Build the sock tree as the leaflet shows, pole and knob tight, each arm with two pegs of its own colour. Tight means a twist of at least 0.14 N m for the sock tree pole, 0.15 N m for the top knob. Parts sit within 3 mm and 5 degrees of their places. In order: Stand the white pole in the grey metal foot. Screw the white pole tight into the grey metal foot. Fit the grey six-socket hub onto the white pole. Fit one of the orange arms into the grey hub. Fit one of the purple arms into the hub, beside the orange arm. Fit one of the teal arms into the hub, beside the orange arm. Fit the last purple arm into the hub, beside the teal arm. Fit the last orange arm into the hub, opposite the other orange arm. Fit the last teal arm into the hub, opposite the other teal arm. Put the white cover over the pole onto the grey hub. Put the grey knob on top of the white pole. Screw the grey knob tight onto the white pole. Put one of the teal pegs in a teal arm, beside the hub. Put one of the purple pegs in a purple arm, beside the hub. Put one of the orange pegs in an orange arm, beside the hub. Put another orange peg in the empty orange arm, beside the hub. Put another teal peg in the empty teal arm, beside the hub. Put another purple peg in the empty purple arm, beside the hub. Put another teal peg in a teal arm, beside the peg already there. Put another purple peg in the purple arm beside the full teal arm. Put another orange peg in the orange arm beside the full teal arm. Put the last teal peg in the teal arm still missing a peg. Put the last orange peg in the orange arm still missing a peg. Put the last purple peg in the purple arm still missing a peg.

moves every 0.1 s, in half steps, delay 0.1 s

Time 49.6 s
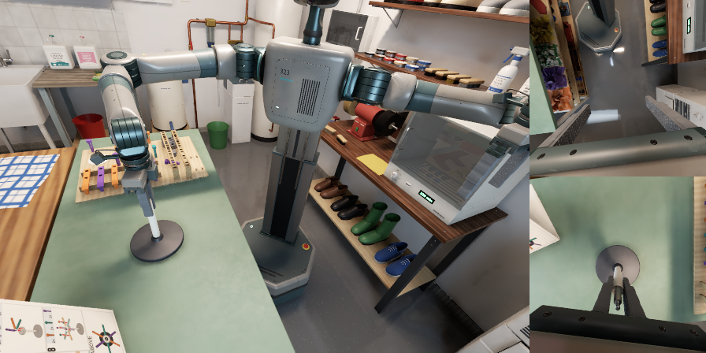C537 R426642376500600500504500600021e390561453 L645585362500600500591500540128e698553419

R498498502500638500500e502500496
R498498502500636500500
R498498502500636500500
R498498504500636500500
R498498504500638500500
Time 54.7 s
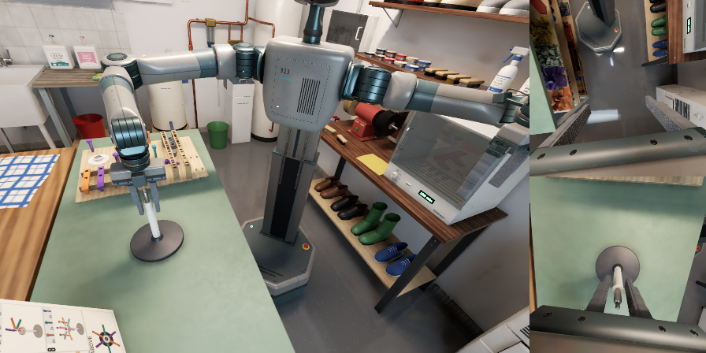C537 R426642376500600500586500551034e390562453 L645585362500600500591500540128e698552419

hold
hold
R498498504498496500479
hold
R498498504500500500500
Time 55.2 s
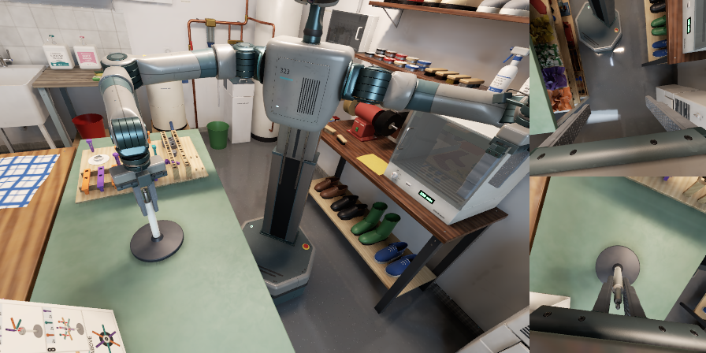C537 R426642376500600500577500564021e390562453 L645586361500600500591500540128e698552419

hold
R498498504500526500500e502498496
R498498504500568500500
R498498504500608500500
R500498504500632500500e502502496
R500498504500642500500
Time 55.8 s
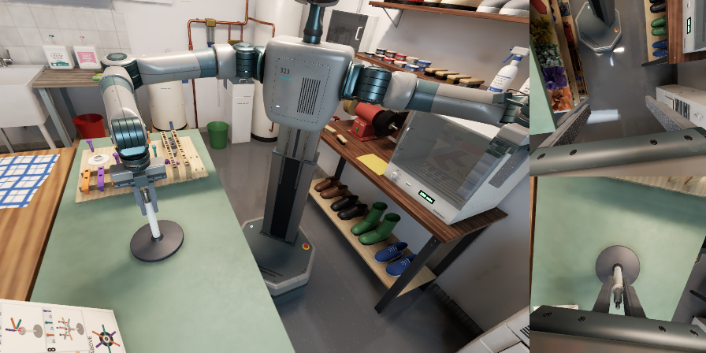C537 R426642376500600500595500531021e390563453 L645586361500600500591500540128e698552419

R500498504500644500500
R500498504500646500500
R500498504500646500500e502502496
R500498504500646500500
R500498504500646500500
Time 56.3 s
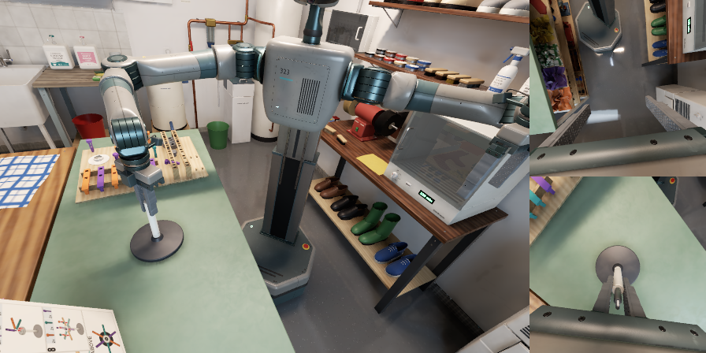C537 R426642376500600500577500436021e390563453 L645586361500600500591500540128e698553419

R500498504500644500500
R500498504500644500500
R500498504500622500500e502506498
R500498504500580500500
hold
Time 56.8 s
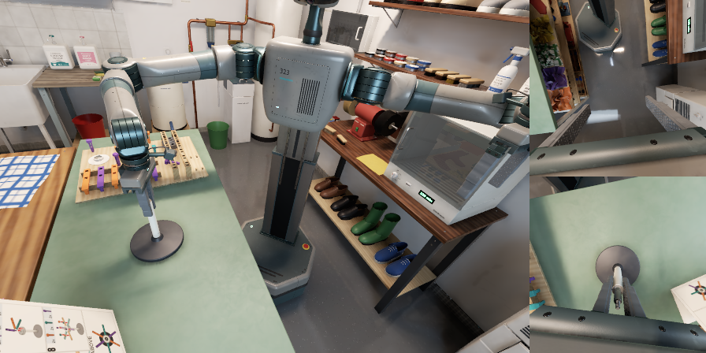C537 R426642376500600500489500401022e390565453 L645585362500600500591500540128e698553419

hold
hold
hold
R498498502500500500513
hold
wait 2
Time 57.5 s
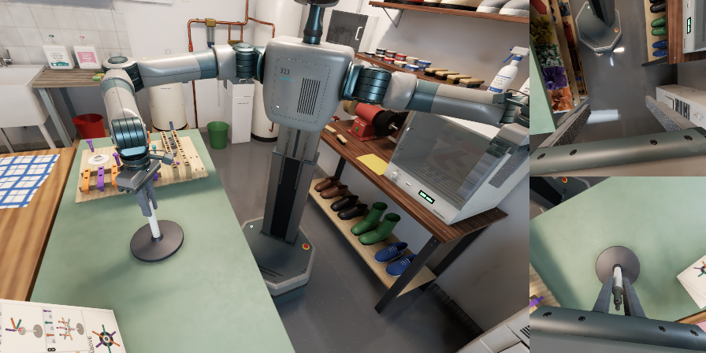C537 R426642376500600500484500401021e390565453 L645586362500600500591500540128e698553419

hold
hold
R498498504500496500500
R498498504500476500500
R498498504500452500500
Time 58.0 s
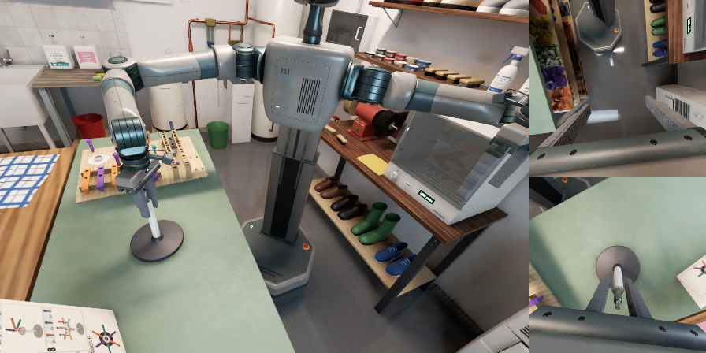C537 R426642376500600500487500401034e390565453 L645586362500600500591500540128e698553419

R500498502500432500500
R500498502500426500500
R500500502500444500500
hold
hold
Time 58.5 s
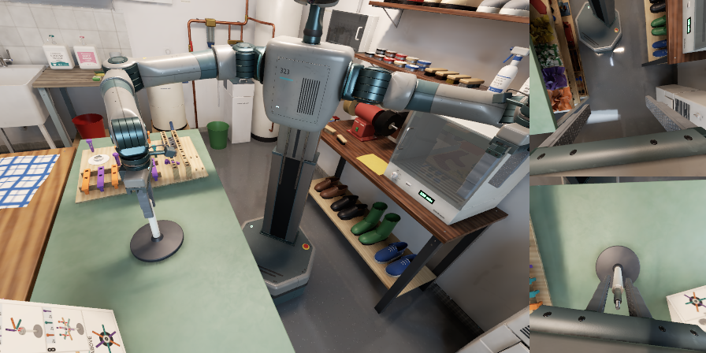C537 R426642376500600500527500404034e390565453 L645586362500600500591500540128e698553419

R498498504498498500479
hold
hold
R498498502500500500500
R500498502500504500500
R500498502500524500500e502496496
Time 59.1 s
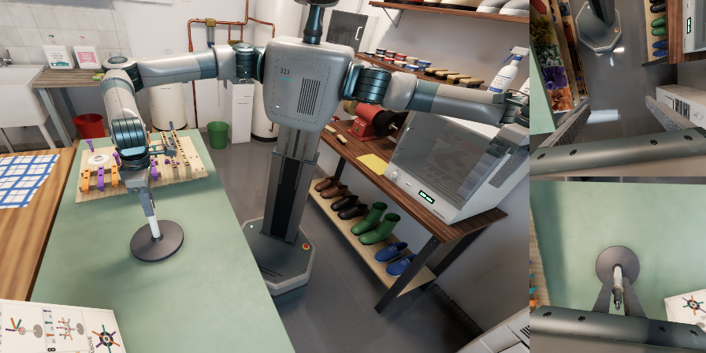C537 R426642376500600500528500404021e390565453 L645586362500600500591500540128e698553419

R500498504500550500500
R498498502500570500500
R498498504500574500500
R498498504500558500500
hold
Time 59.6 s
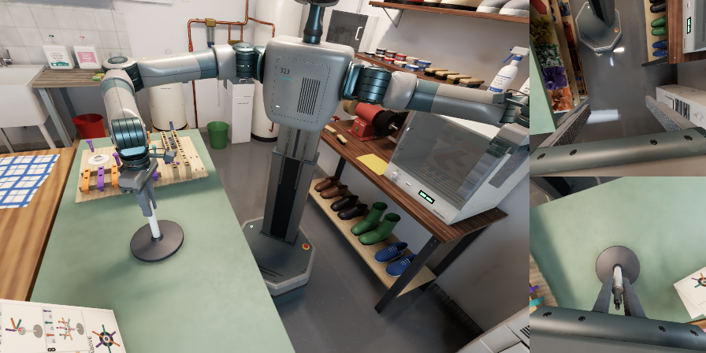C537 R426642376500600500490500401022e390565453 L645586362500600500591500540128e698552419

hold
hold
hold
hold
R498498504500532500490e502494494
R498498504500562500500
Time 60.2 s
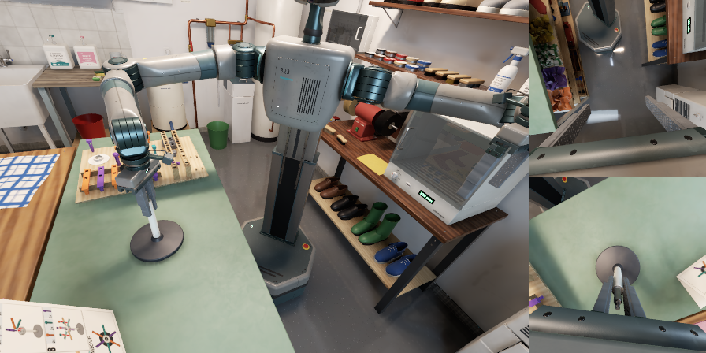C537 R426642376500600500483500401021e390565453 L645586362500600500591500540128e698552419

R498498504500590500500
R498498504500594500500
R498498504500572500500
hold
R500498504500518500490
